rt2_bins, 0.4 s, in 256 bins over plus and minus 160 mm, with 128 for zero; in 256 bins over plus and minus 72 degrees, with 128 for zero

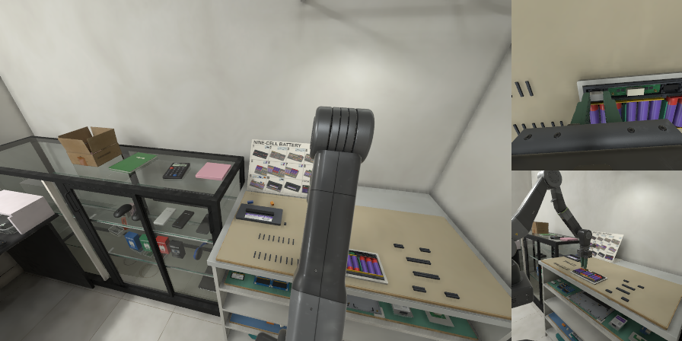R 526 -14 898, 0 0 -100, 17 -98 0, 21. Base. Camera -84 35 1552, 80 33 -50, 38 -93 0

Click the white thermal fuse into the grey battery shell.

0 128 128 120 128 128 128 232 128 128 128
